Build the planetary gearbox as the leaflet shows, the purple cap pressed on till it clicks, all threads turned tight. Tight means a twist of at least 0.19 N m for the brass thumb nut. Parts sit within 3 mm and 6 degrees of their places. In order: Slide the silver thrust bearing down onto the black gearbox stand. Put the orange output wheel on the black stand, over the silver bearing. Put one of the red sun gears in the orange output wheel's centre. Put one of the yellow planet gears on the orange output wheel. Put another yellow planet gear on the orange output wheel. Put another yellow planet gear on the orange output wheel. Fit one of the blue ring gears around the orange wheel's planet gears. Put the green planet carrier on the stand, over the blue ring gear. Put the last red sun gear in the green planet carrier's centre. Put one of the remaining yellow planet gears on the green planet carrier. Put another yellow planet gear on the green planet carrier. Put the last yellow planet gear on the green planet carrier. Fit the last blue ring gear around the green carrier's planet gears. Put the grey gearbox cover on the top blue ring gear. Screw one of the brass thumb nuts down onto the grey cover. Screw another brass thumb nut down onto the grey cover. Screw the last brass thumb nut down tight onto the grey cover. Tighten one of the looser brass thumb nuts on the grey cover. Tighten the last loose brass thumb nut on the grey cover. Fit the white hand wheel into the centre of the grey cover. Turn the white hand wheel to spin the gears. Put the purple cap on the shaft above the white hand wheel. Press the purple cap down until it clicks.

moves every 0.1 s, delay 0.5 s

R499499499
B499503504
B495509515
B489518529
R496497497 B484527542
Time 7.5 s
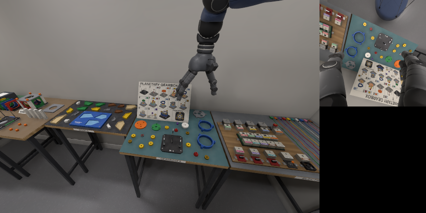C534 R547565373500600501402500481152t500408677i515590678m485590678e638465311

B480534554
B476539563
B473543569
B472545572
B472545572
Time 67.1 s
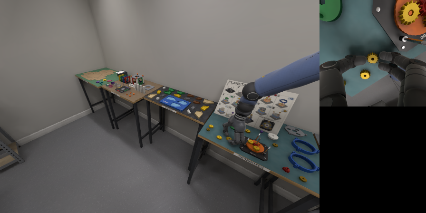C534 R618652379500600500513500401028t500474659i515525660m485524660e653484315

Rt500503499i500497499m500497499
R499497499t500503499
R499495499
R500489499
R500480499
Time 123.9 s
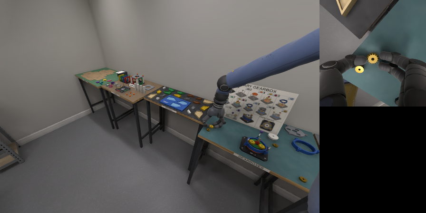C534 R599653409500600500600500502030t500473659i515525660m485526660e640493336

Rt500498499i500499499m500499499
Rt500500498i500498498m500498498
Rt500502497i500498498
R499496499
R500493499500501500500t500503499m500498500
R505487495500502500500
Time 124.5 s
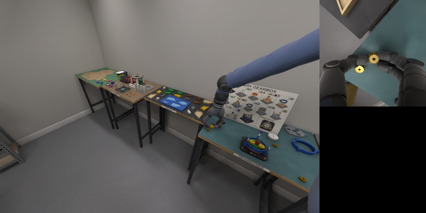C534 R599653409500600500600500502020t500478659i515521661m485521661e640493336

R511483490500504500500i500497499
R520482483500508500500m500497499
R529483477500511500500
R534483472500512500500
R537482469500513500500
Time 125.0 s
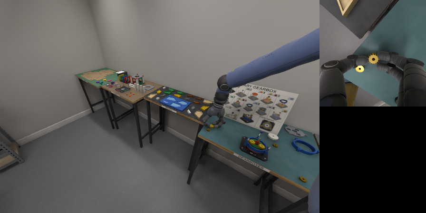C534 R600652409500600500600500502020t500477658i515520660m485521660e641492335

R538481469499514500500
R538481470499514499500
R537482470499513499500e517494462
R537482470499513499500e507483465
R537481470499514499500e501478467
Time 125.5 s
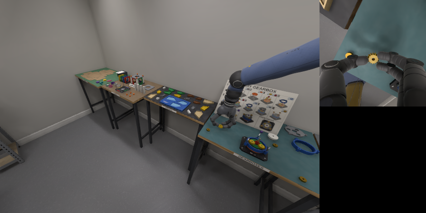C534 R612643399500600501599500486020t500477659i515520660m485520660e653489320

R537481469499514499500e505484465
R536484471499513499500
R533489475499511499500
R523502482499508499500
R512514489500504499500
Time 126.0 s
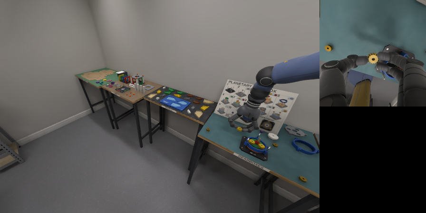C534 R633634383499600501592501461020t500477659i515520660m485520660e666486296

R504519495500502499500
R501517498
R499510499
R499502499
hold
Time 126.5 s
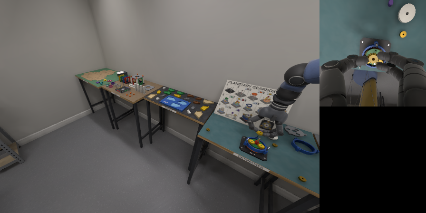C534 R651629370499600501581501442020t500477659i515520660m485520660e670482278

hold
R498501500499499501500
R498504501498499501500
R499505501
R499505500499500500500
